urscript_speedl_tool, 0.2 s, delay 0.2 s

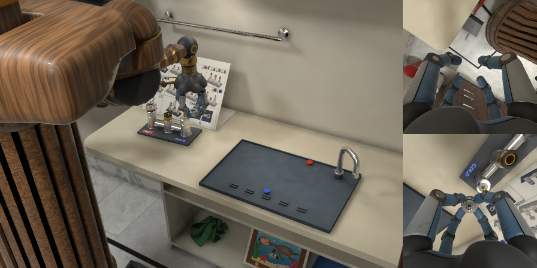R -95 922 1607, 0 100 0, 54 0 84, 34, tips 0 -27 178, 26 1 178, -1 27 178, -28 -1 178. L -535 791 1472, 0 100 0, 77 0 -63, 60, tips 0 40 179, 39 0 179, 0 -40 179, -40 0 179. Base. Camera 1067, -3 54 84, 100 6 0

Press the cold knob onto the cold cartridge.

speedl(in_tool([0.061, 0.002, 0.000, 0.01, -0.03, -0.04]), a=5) # right
rq_move(229) # right
set_thumb([0.000, 0.000, 0.000]) # right
set_index([0.000, 0.000, 0.000]) # right
set_middle([0.000, 0.000, 0.000]) # right
set_ring([0.000, 0.000, 0.000]) # right
speedl(in_tool([0.000, 0.000, 0.000, 0.00, 0.00, 0.00]), a=5) # left
rq_move(177) # left
set_thumb([0.000, 0.000, 0.000]) # left
set_index([0.000, 0.000, 0.000]) # left
set_middle([0.000, 0.000, 0.000]) # left
set_ring([0.000, 0.000, 0.000]) # left
set_base([0.000, 0.000, 0.00])
